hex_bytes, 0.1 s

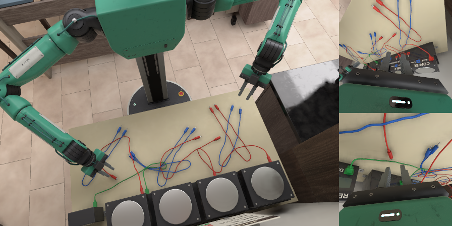R -326 1021 156, 43 86 -26, 52 0 86, 26. L 290 839 448, -28 87 -42, 84 1 -54, 26. Base. Camera 1098, -4 91 40, 100 4 0

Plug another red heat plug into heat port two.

8157EE834800800800C34800800800800800800C39800800800
